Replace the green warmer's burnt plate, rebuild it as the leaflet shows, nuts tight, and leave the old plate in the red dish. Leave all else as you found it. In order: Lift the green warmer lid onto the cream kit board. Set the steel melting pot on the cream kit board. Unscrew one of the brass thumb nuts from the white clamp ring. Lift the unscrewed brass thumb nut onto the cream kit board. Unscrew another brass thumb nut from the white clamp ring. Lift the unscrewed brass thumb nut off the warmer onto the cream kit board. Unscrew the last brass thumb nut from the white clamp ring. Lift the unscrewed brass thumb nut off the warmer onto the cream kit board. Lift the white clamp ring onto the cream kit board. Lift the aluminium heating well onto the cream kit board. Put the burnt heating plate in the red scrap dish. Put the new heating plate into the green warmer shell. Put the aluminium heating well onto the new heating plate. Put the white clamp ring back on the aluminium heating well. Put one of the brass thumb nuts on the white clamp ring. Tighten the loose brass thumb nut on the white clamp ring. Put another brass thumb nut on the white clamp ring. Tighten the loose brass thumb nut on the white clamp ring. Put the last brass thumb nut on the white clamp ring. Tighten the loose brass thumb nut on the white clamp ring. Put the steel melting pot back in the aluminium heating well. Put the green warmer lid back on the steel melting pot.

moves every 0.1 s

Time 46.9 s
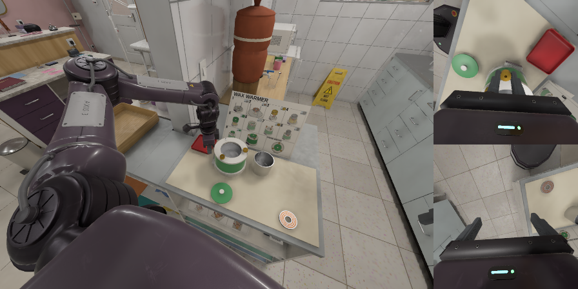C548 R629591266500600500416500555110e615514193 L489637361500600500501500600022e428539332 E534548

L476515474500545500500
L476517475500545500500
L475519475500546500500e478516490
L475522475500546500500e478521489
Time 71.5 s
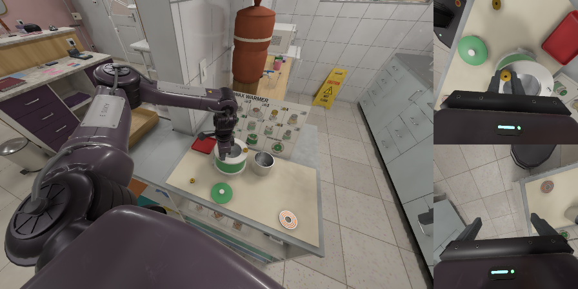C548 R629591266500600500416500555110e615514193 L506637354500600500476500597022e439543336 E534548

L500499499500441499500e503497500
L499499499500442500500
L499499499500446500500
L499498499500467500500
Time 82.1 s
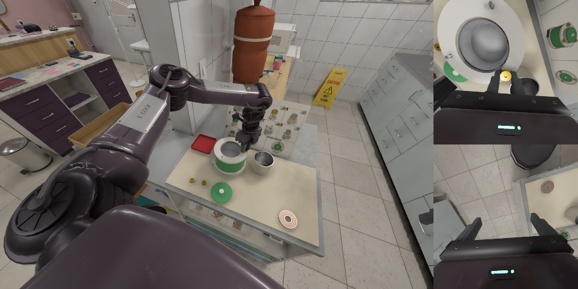C548 R629590266500600500416500555110e614514194 L534638364500600500575500566024e469545337 E534548

L498499501500442500500e505501499
L498499500500442500500e505500499
L498499500500441501500e506502499
L498499500500441500500e505500499
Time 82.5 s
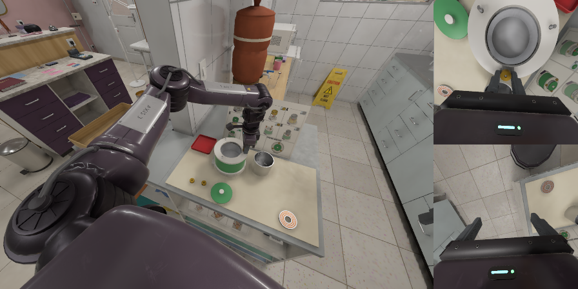C548 R629590266500600500416500555110e614514193 L534638364500600500495500600024e469545337 E534548

L498499500500442500500e504500499
L498499500500442500500e505501499
L498499500500442500500e505500499
L498499500500446500510
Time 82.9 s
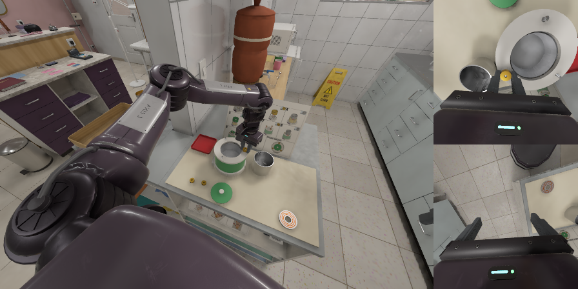C548 R629590266500600500416500555110e614514193 L534638364500600500420500559024e469544337 E534548

L498499500500467500507
L498499500500493500500e505500499
L498499500500515500500
L498500499500532500500
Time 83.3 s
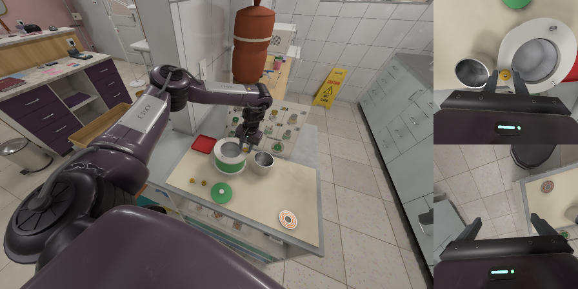C548 R629591266500600500416500555110e614514193 L534638365500600500418500558031e469545337 E534548

L499500498500546500500e505491498
L499499499500554500500
L499499499500557500500
L498500499500558500500e508487496
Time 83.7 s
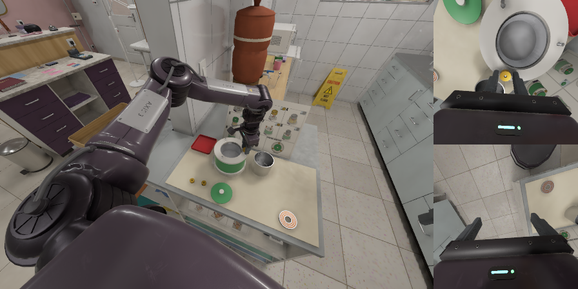C548 R629591266500600500416500555110e614514193 L534638364500600500487500599031e470541336 E534548

L498499499500559500500
L498499499500558500500e506493497
L499499499500558500500e504501499
L499499500500558500500
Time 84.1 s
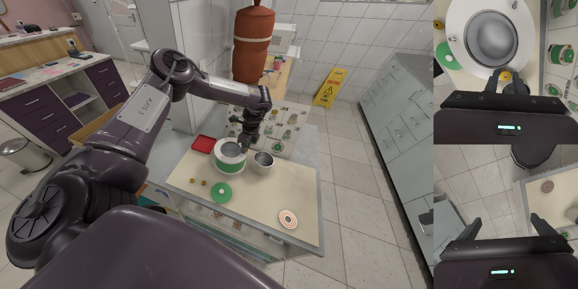C548 R629590266500600500416500555110e614514193 L534638364500600500570500572031e472536335 E534548

L498500500500558500500e504500499
L498499499500558500500e500505501
L498499499500558499500
L498500499500558499500e503502500
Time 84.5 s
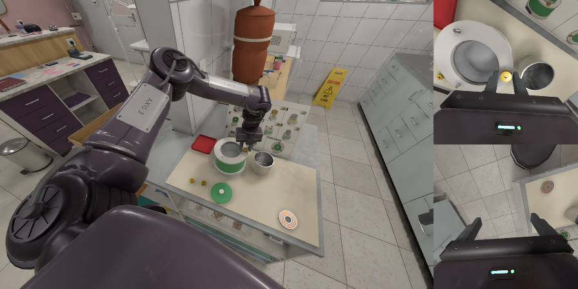C548 R629591266500600500416500555110e614514193 L534638364500600500600500490031e472536335 E534548

L499499499500559500500e504504500
L498500500500558500500e504505500
L499500500500558500500e504502499
L499499499500558500500e503500499
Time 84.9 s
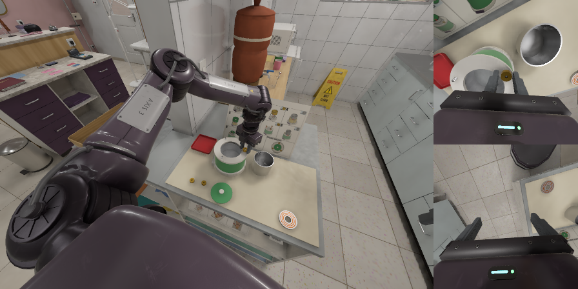C548 R629590266500600500416500555110e614514193 L534638365500600500555500416031e472536335 E534548

L499498499500558499500e504499499
L498499499500558500500e503500499
L498500499500559500500e503504500
L499500499500558500500e503503500
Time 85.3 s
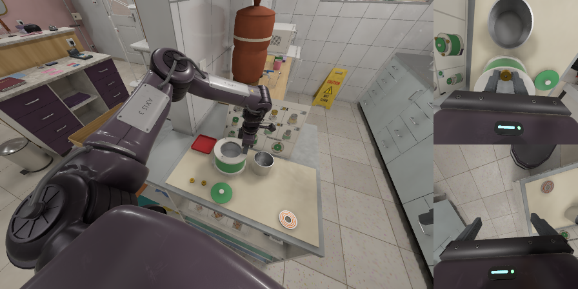C548 R629591266500600500416500555110e614514193 L534638364500600500468500405031e472536335 E534548

L498500500500558500500e502503500
L498499500500554500485
L498499500500532500500
L499499499500507500500
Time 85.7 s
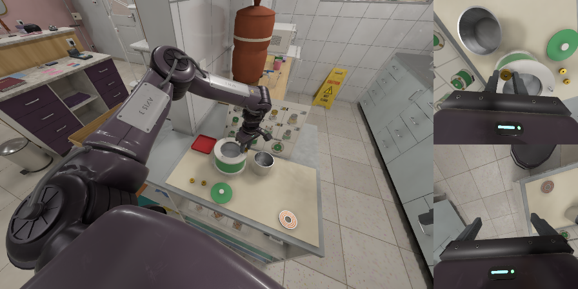C548 R629591266500600500416500555110e614514193 L534638364500600500420500440030e472535335 E534548

L499499499500485500500
L499499499500469499500
L499499499500455499500
L499499500500446500500
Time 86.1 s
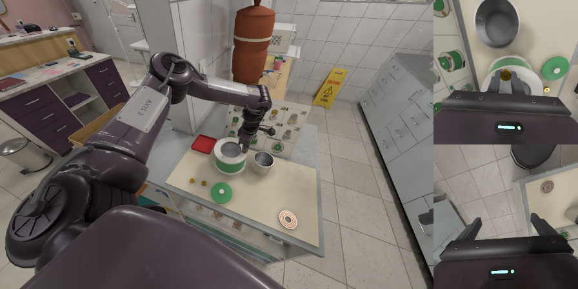C548 R629591266500600500416500555110e614514193 L534638364500600500452500412022e471538336 E534548

L499499500500442500500
L499499500500441500500
L499499500500442500500
L499499500500442500500e501510501
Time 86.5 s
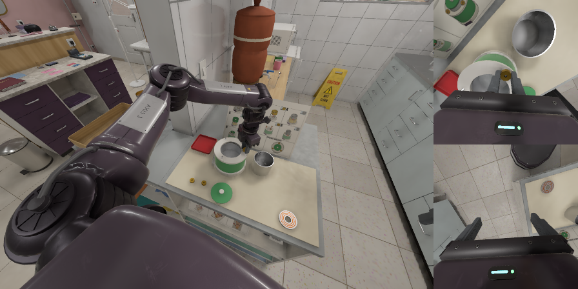C548 R629591266500600500416500555110e614514193 L534638364500600500548500412022e469544337 E534548

L499499500500442500500e502504500
L499499501500442500500e504499499
L499499501500441500500e504499499
L499499501500441500500e505500499
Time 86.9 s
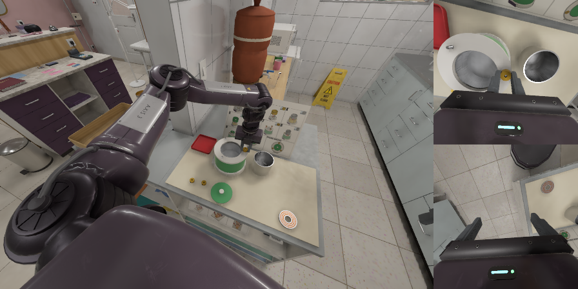C548 R629590266500600500416500555110e614514194 L534638364500600500599500483022e469545337 E534548

L499499501500442500500e505500499
L498499501500442500500e504500499
L498499501500442500500e505501499
L498499501500442500500e505501499
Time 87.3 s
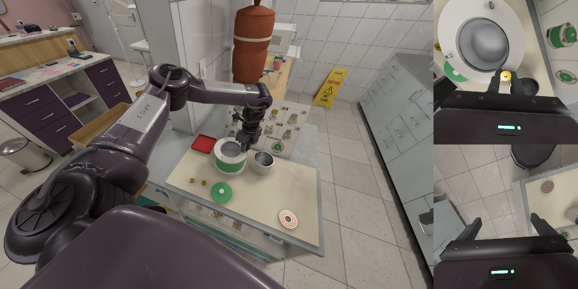C548 R629590266500600500416500555110e614514193 L534637364500600500575500566022e469544337 E534548

L498499501500441500500e505499499
L498499501500441500500e505499499
L498499500500442500500
L497499500500442500500e505501499
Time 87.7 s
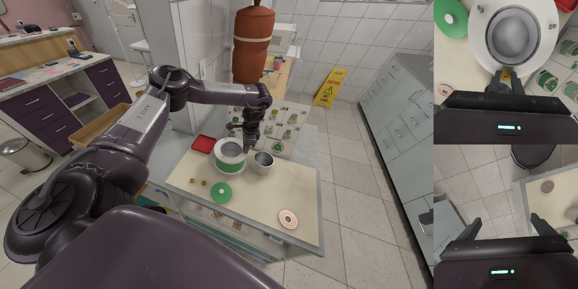C548 R629590266500600500416500555110e614514193 L534637364501600500495500600022e468545337 E534548

L497499500500442500500
L497499500500442500500e506502499
L498499500500441500500e505498499
L498499500499446500510e505499499
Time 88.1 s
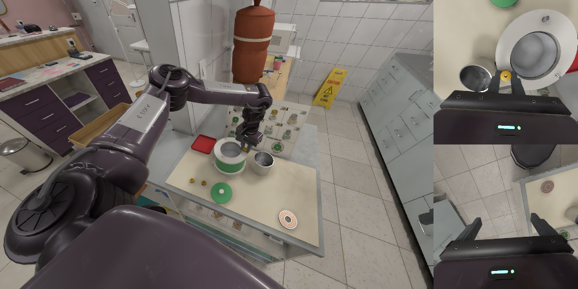C548 R629590266500600500416500555110e614514193 L534638365500600500419500559022e469544337 E534548

L498499499499468500509
hold
hold
hold
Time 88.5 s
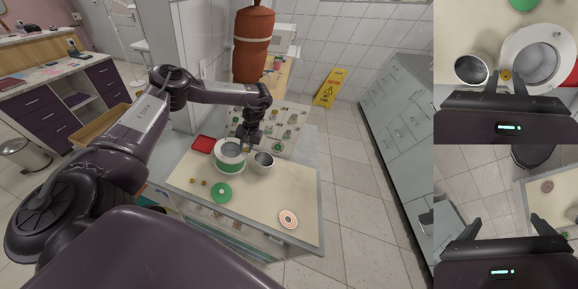C548 R629590266500600500416500555110e614514193 L534637364500600500410500544031e469544337 E534548

hold
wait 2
L498500500500516500500
L498500500500533500500
L499499499501545500500
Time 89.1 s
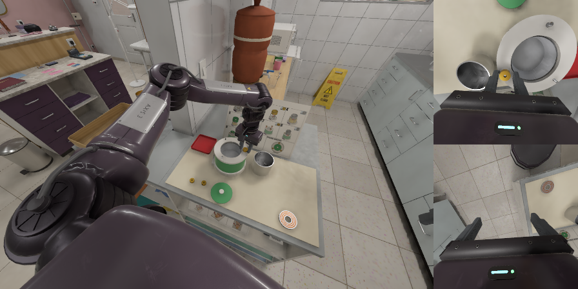C548 R629590266500600500416500555110e614514193 L534638365500600499423500564031e469543337 E534548

L499499499501554500500e508489497
L499499499500558500500
L499499499500558500500e509488496
L498499499500558500500
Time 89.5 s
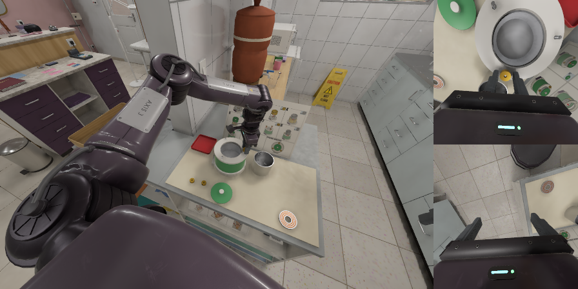C548 R629591266500600500416500555110e614514193 L534638364500600500499500600031e471538336 E534548

L498499499500558500500e506493497
L498499499500558500500e504500499
L499500500500558500500e503504500
L498500500500558500500
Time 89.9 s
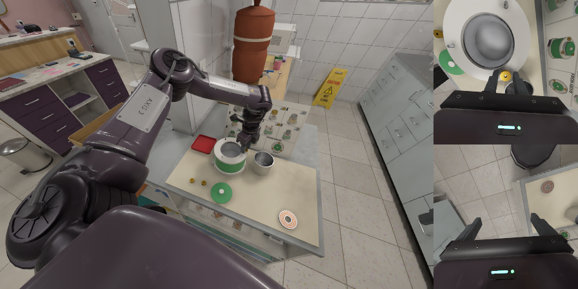C548 R629590266500600500416500555110e614514193 L534637365500600500577500563031e472536335 E534548

L498500499500558500500e504500499
L499499499500558499500e500505501
L499499499500558499500
L498499500500558500500e504501499
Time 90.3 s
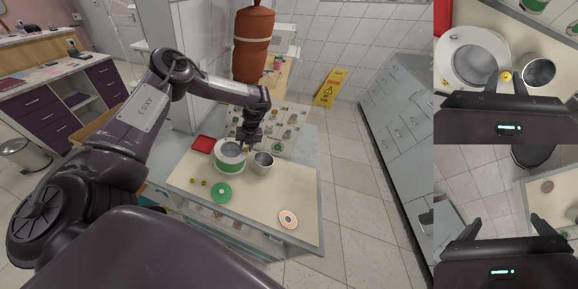C548 R629590266500600500416500555110e614514193 L534638364500600500598500479031e472535335 E534548

L498499500500558500500e504504500
L498500499500558500500e503503500
L498500499500558500500e502503500
L498499499500559500500e504501499
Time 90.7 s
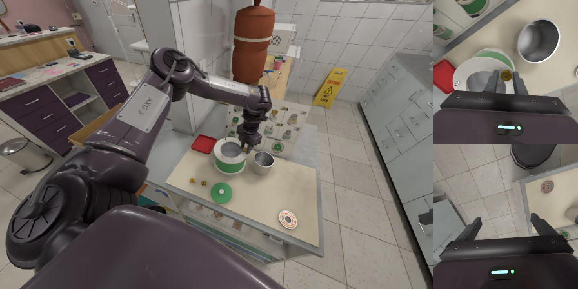C548 R629591266500600500416500555110e614514193 L534638364500600500545500411031e472536335 E534548

L499499500500559500500e503501499
L499499499500558499500e503502500
L498499499500558500500e503502500
L498500499500558500500e505501499
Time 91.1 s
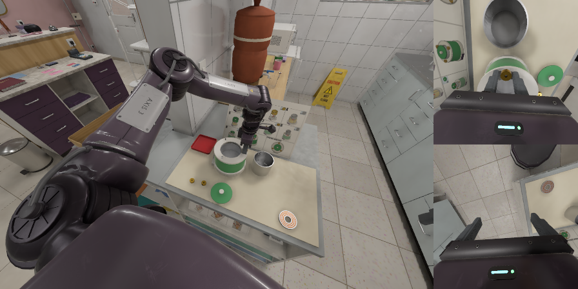C548 R629591266500600500416500555110e614514193 L534638364500600500458500409031e472536335 E534548

L499500499500554500485
L499499500500532500500
L499498500500507499500
L498499499500485500500
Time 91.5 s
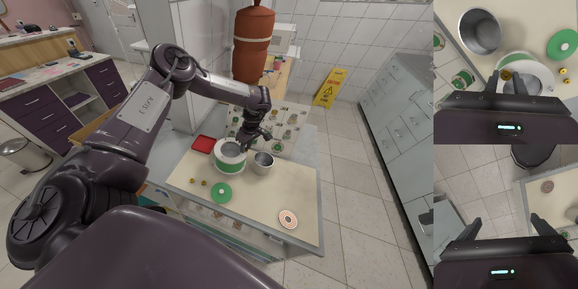C548 R629591266500600500416500555110e614514193 L534637365500600500420500440029e472534335 E534548

L498500499500468500500
L499500499500455500500
L499500500500446500500
L499500500500442499500
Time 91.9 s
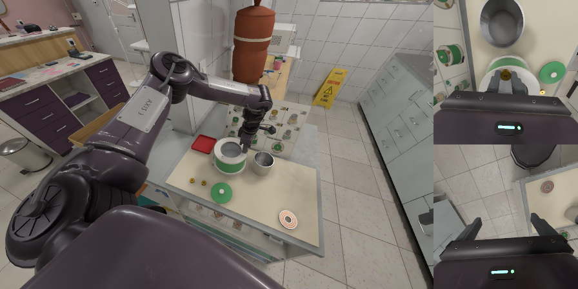C548 R629590266500600500416500555110e614514193 L534637364500600500472500404024e471539336 E534548

L499500500500441499500
L499500500500442500500
L499500500500442500500
L499500500500441500500e502504500
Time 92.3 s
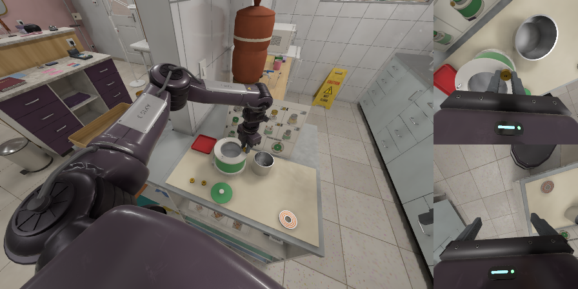C548 R629590266500600500416500555110e614514193 L534637364500600500557500418024e469545337 E534548

L499500501500441500500e504498499
L499500501500442500500
L499500501501442500500e502503500
L498500501501442500500e504498499
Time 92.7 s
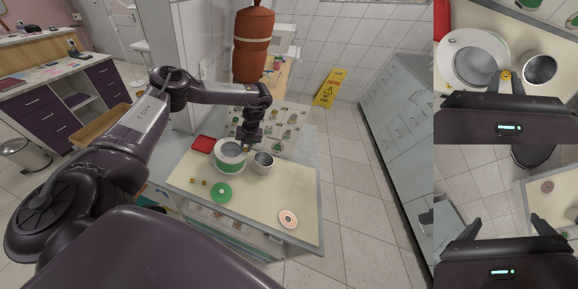C548 R629591266500600500416500555110e614514194 L534637364500600500600500494024e469545337 E534548

L498500501500442500500e504499499
L498500501500441500500e504499499
L498500501500441500500
L498500501500442500500e505500499
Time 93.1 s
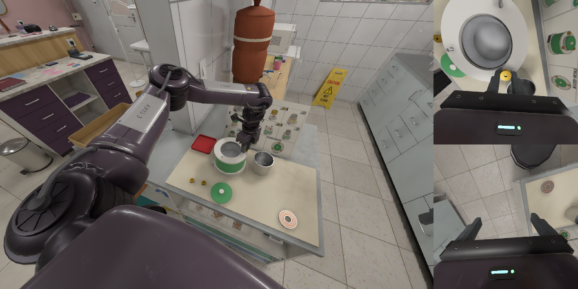C548 R629590266500600500416500555110e614514194 L534637364500600500567500574024e469545337 E534548

L498500501500442500500
L498500500500442501500e505500499
L497500500500441500500e504497499
L497500500500441500500
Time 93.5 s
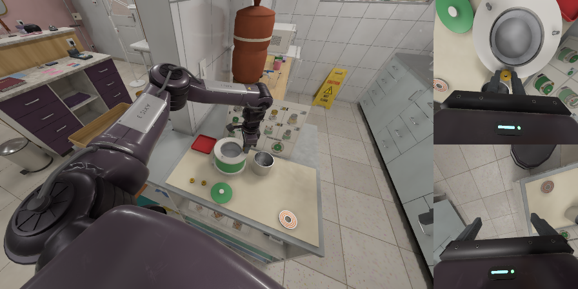C548 R629591266500600500416500555110e614514193 L534637364500600500484500599024e469544337 E534548

L497500500500442500500e505502499
L498500500500442500500e504498499
L498500500500446500510e505500499
L498500499500468500507
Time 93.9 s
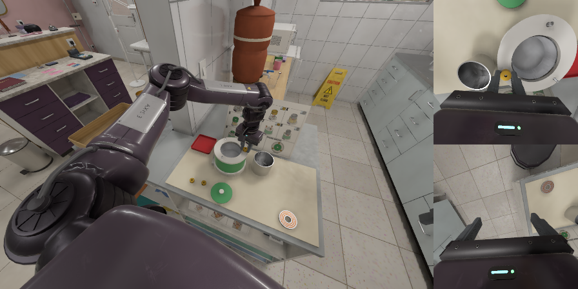C548 R629590266500600500416500555110e614514193 L534637365500600500414500551024e469544337 E534548

L498500499500493500500
L498500499500515500500
L498499499500532500500
L499498499500545500500e508489497
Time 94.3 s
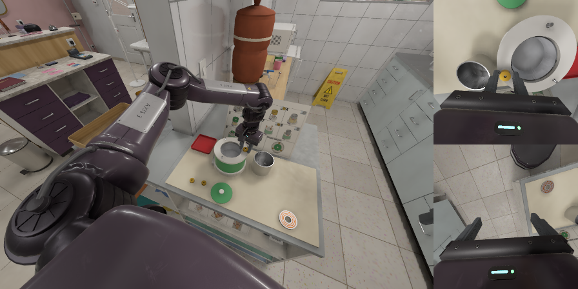C548 R629590266500600500416500555110e614514193 L534637364500600500424500564031e469543337 E534548

L499499499500554500500
L499499499500557500500
L499499500500558500500
L499499500500558500500
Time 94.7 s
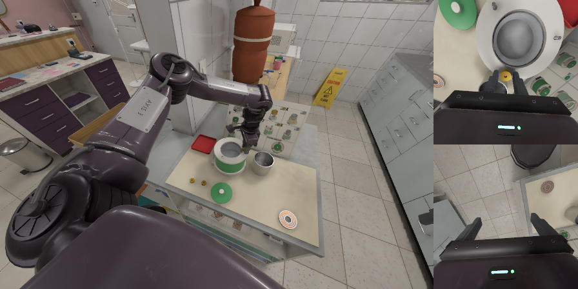C548 R629591266500600500416500555110e614514193 L534637365500600500499500600031e471538336 E534548

L498500499500558500500
L498499499500558499500e503499499
L498499499500558499500e501505501
L498499500500558500500e503504500
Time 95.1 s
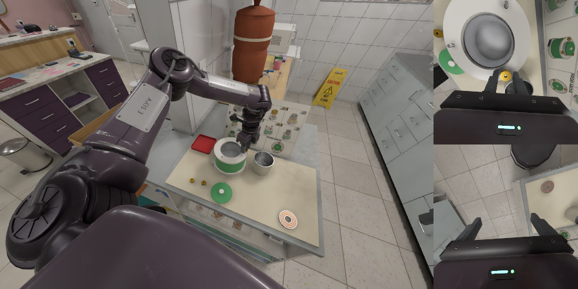C548 R629590266500600500416500555110e614514193 L534637364500600500577500564031e471536335 E534548

L499500500500558500500e505501499
L499500499500558500500e504501499
L499499499500558500500e502503500
L498499499500559500500
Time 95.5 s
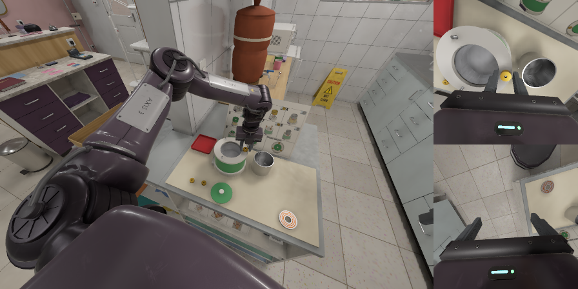C548 R629590266500600500416500555110e614514193 L534637364500600500600500491031e472536335 E534548

L498499499500559499500e504499499
L499499499500558499500e500505501
L498500500500558500500e502504500
L498500500500558500500e504501499
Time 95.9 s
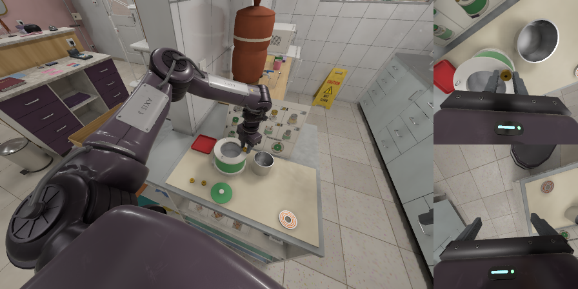C548 R629590266500600500416500555110e614514193 L534637365500600500545500411031e472536335 E534548

L499499499500558500500e504501499
L499499499500558500500e502503500
L498500499500554500485
L498500499500532499500e503502500
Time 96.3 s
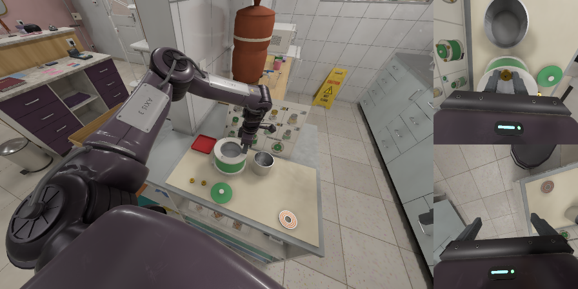C548 R629590266500600500416500555110e614514193 L534637364500600500461500408031e472535335 E534548

hold
L498499500500500500500
hold
hold
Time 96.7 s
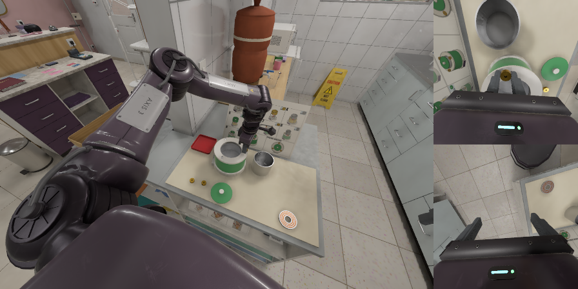C548 R629591266500600500416500555110e614514193 L534637364500600500453500412024e472536335 E534548

hold
hold
L498499500500484500500
L498499500500467500500
L498499500500455500500
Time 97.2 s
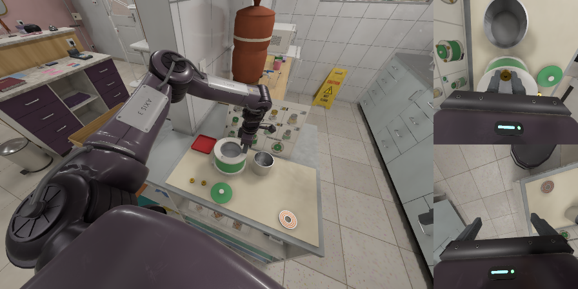C548 R629591266500600500416500555110e614514193 L534637364500600500476500403024e471538336 E534548

L498499500500446500500
L498499500500442500500
L498499500500442500500
L498499500500442500500e501510501
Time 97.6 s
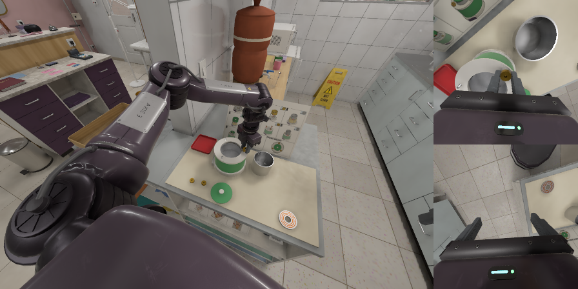C548 R629591266500600500416500555110e614514193 L534637364500600500558500419024e469544337 E534548

L498499500500442500500e502504500
L498499500500442500500e505500499
L498499500500442500500e505501499
L498499500500442500500e504499499
